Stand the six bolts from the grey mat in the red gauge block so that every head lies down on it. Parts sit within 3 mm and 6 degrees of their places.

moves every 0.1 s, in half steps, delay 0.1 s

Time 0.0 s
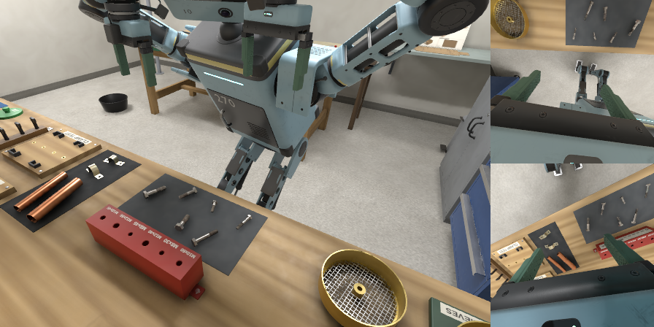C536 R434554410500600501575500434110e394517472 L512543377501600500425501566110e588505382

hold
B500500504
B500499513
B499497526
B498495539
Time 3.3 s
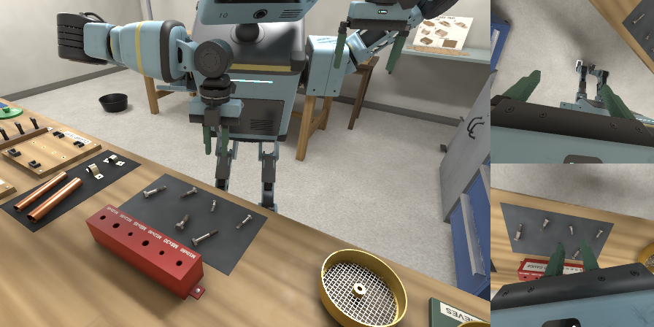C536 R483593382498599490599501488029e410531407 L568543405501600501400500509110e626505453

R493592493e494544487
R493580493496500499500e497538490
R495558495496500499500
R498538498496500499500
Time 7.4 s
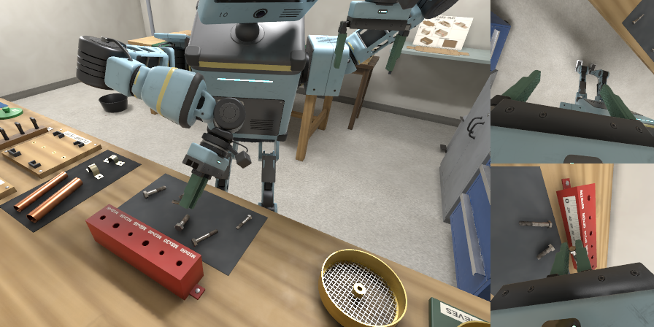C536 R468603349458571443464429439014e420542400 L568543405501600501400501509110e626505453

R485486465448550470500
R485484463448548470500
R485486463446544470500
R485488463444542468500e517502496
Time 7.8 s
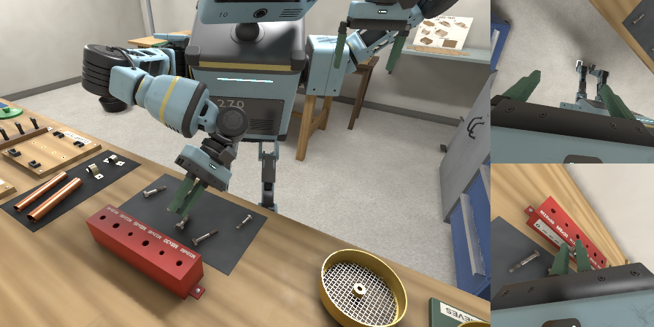C536 R465599341449557436433427489014e422546399 L568543405501600501400501509110e626505453

R483488463442538465500e521492497
R483484461440536465500e523492497
R483490461440532465500e523494497
R483492463440530465500e523504495
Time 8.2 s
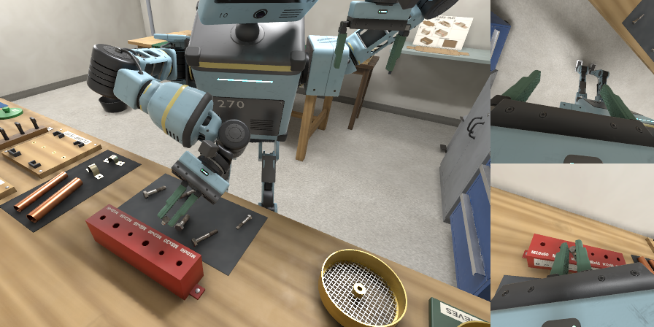C536 R461597333442541430421452538014e426546398 L568543405501600501400501509110e626505453

R487496468446524466500e517514494
R489504476454518471500e515512496
R494504485466512481500e515508496
R499502494478508487500e506508499
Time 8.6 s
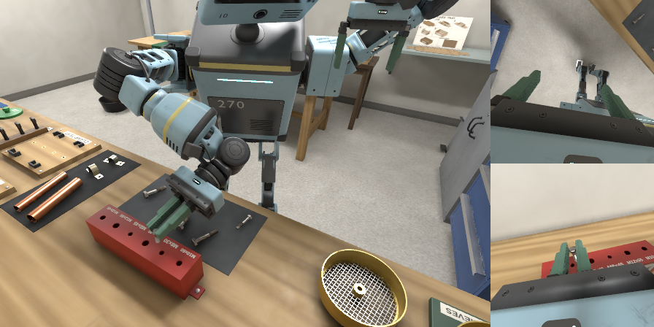C536 R459597326437527427423490563014e430547397 L568543405501600501400501509110e626505453

R500504500489504492500
hold
R500500500
hold
R500502500
R504506499500500498500
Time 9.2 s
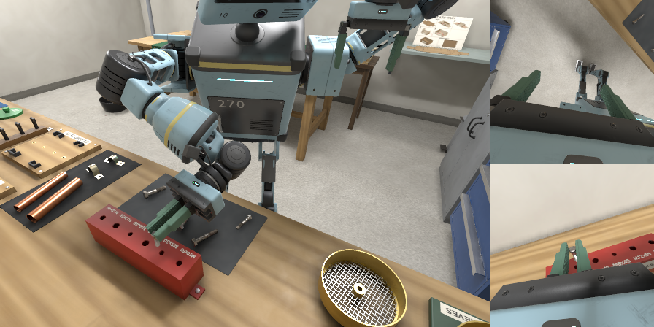C536 R459597326437524426424498565014e431549397 L568543405501600501400501509110e626505453

R507508497501500496500
R504512499
R502516500
R500518500
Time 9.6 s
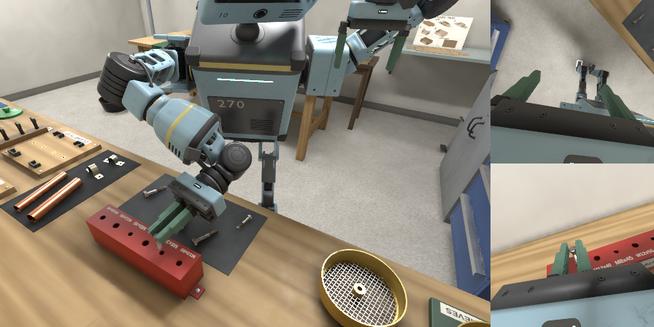C536 R459599326437526427424499565014e432550396 L568543405501600501400501509110e626505453

R500514500
R500516500
R500518500
R500520500
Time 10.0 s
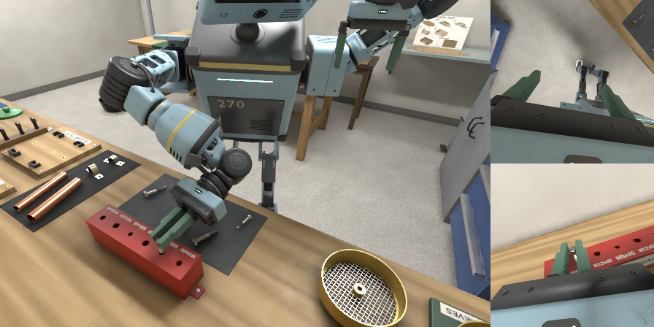C536 R459602326437526427424499565014e433552396 L568543405501600501400501509110e626505453

R500520500
R500520500
R500520500
R500514500
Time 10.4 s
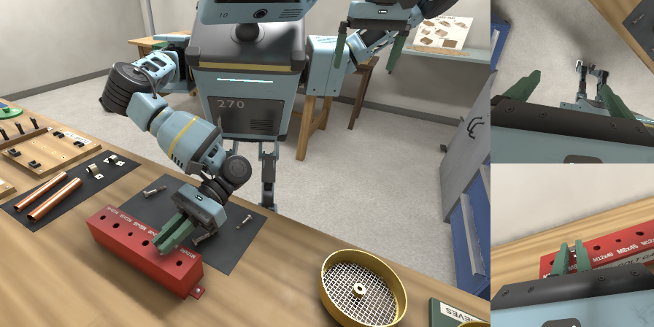C536 R459607326437525427424499565014e433555396 L568543405501600501400501509110e626505453

R500508500
hold
hold
hold
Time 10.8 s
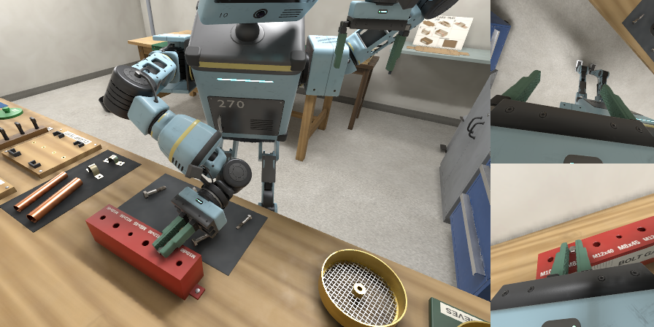C536 R459609326437525426424499565014e434557396 L568543405501600501400501509110e626505453

R500502500500500500520
hold
hold
hold
R499496504502500498500
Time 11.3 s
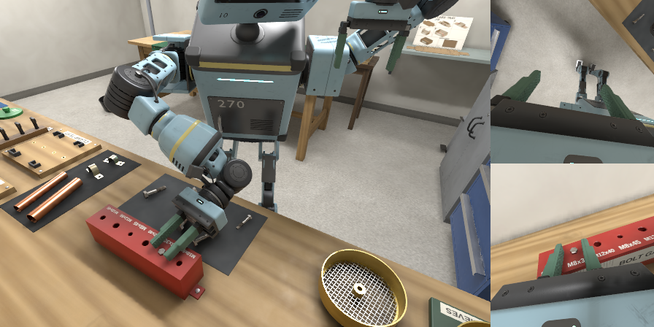C536 R460609326437525426424500565033e434557396 L568543405501600501400501509110e626505453

R503482508503500496500
R510464514505502493500
R517456521512502488500
R520460527520500477500e477456507
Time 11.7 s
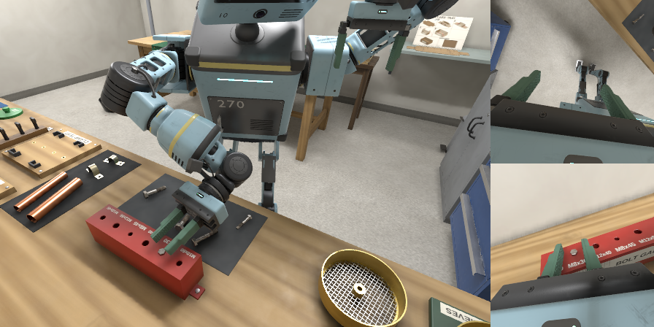C536 R461605327438528427424500565034e432554396 L568543405501600501400501509110e626505453

R522470531530500464500e464464509
R520488531539502455500e454482509 Le502498500
R516508527546502450500
R511524522548504448500
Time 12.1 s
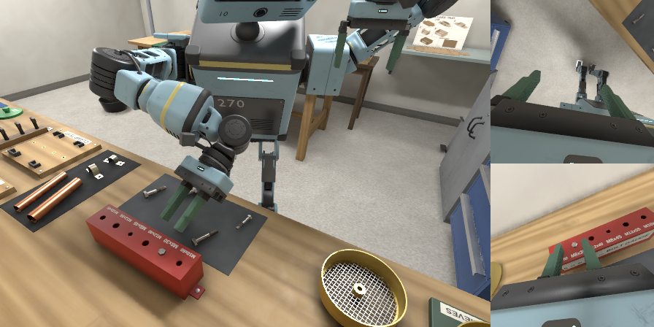C536 R465598334448557437425505566034e425547398 L568543405501600501400500509110e626505453

R510530518548506448500
R508536515548506450500
R506540515547506452500
R504544515549506453500
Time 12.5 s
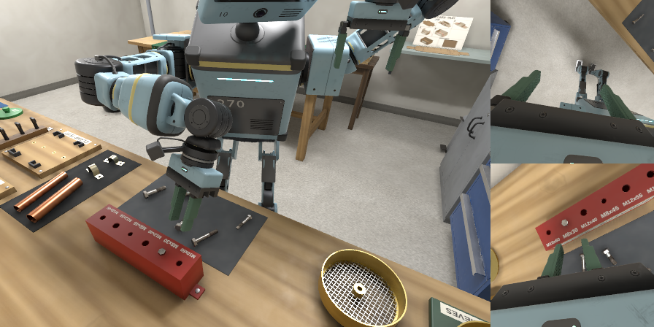C536 R468605338476591466431508572034e417552399 L568543405501600501400500509110e626505453

R504546513549506455500
R504546511544506460500
R504542511537504469500
R503530508528504476500
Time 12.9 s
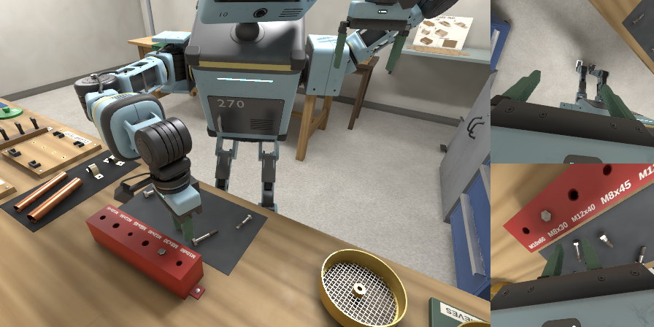C536 R469614341508600502437504577034e415563399 L568543405501600501400501509110e626505453

R499518504521504483500
R500508502514502490500
hold
R500500500
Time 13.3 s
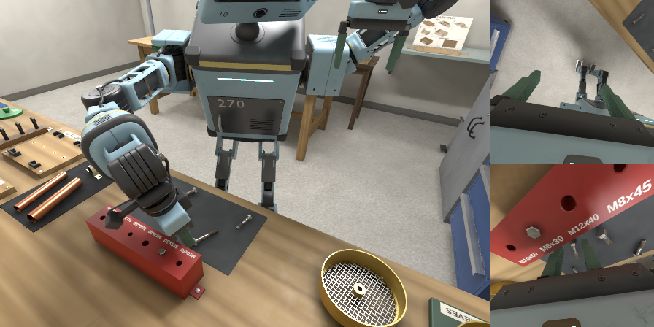C536 R469619342522596518439499579034e418568399 L568543405501600501400501509110e626505453

hold
hold
hold
R505520505498498500500
R513538510
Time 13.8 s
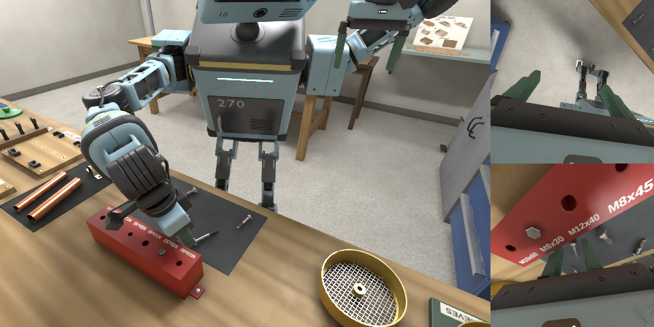C536 R469619342522596518439499579034e418568399 L568543405501600501400501509110e626505453

R511538510500498500500
R507524505
R506516503
R504508501
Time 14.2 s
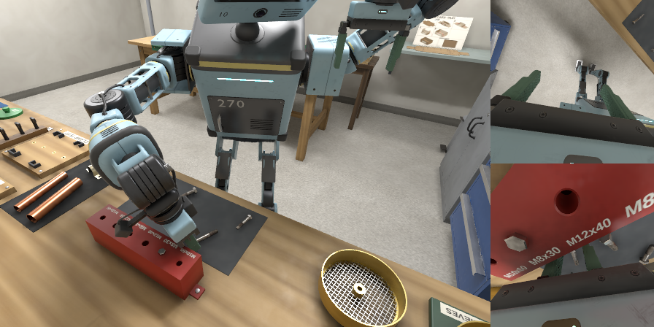C536 R471626344522596518437499578034e418572399 L568543405501600501400501509110e626505453

R500504500
hold
R500500500500500500466
R500500500
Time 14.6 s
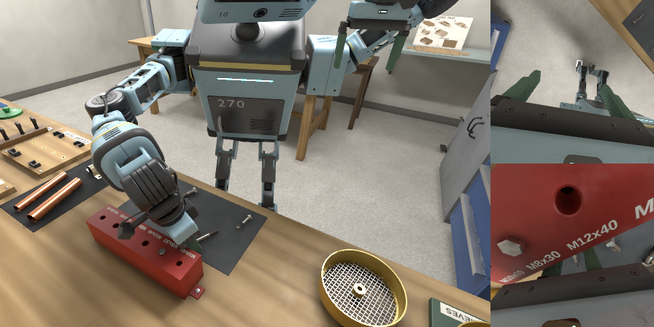C536 R471627344522596518437500578034e418572399 L568543405501600501400501509110e626505453

hold
hold
hold
hold
R500484498495500503500
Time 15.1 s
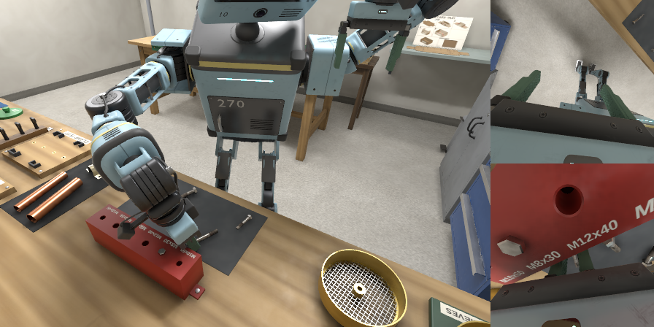C536 R472627344522596518437500578018e418572399 L568543405501600501400501509110e626505453

R499468496491500509500
R499450490482498515500
R498440484472496522500
R498432475463494531500
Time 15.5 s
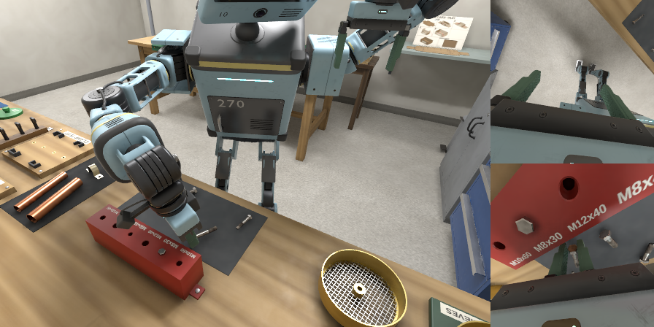C536 R471621343515598511437501578018e417568399 L568543405501600501400501509110e626505453

R498430471456492540500
R498434469451492547500
R497440467448492551500
R497444467450494551500
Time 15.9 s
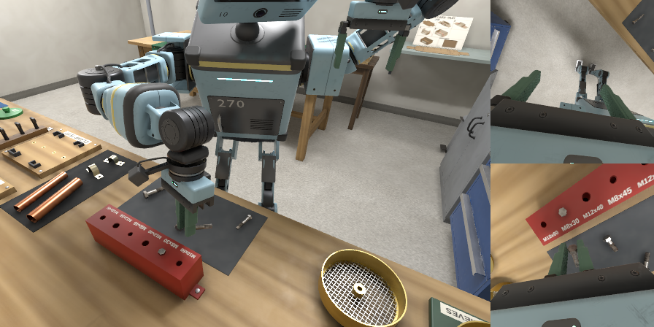C536 R471606337487597478431507572018e419555398 L568543405501600501400501509110e626505453

R497446465450494553500
R498446461449494557500e553458500
R496448459449496555500
R496456459456498550500
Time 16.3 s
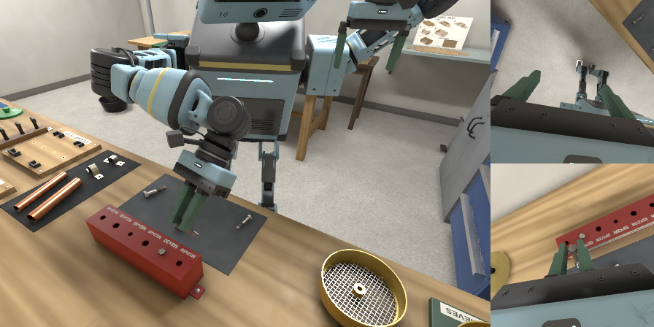C536 R470594329454569444425504566018e429545398 L568543405501600501400501509110e626505453

R495470463466498541500
R498494471478498525500
R498514484
R497514493500500502500
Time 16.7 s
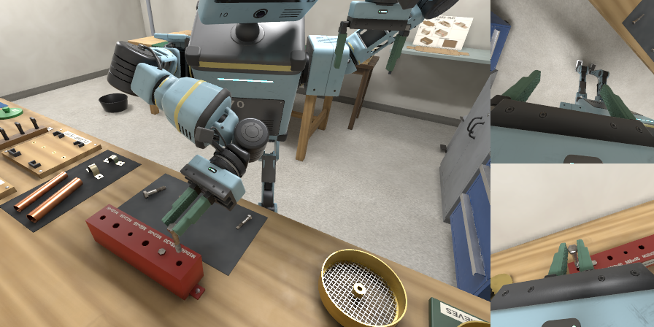C536 R469588321439535429424499565018e439544397 L568543405501600501400501509110e626505453

R498504498
hold
hold
R502512500
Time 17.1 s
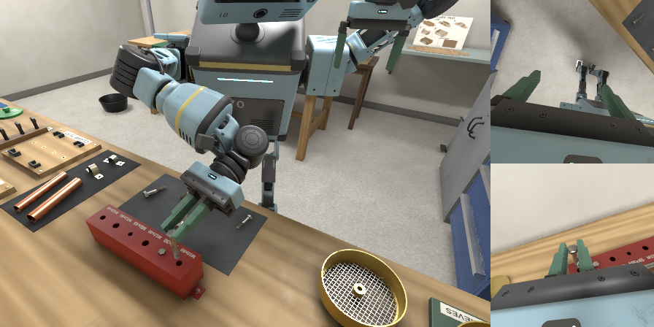C536 R469589320439534429424498565018e440546397 L568543405501600501400501509110e626505453

R504520503
R502522502
R500518500
R500518500
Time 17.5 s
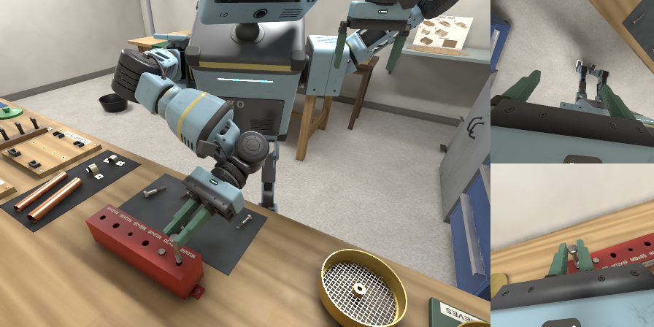C536 R469593320439534429424498564018e440548396 L568543405501600501400501509110e626505453

R500520500
R500524500
R500528500
R500534500
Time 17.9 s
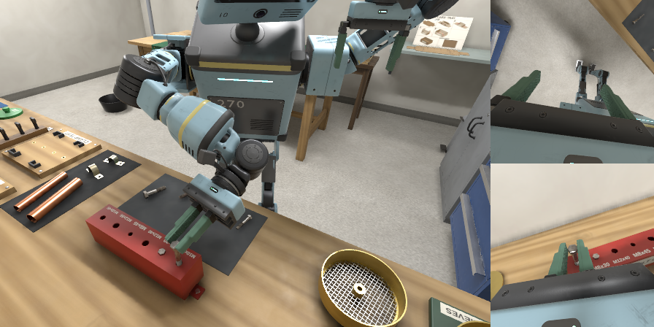C536 R469598320439534429424498564018e441550396 L568543405501600501400501509110e626505453

R500540500
R500538500
R500534500
R502524500
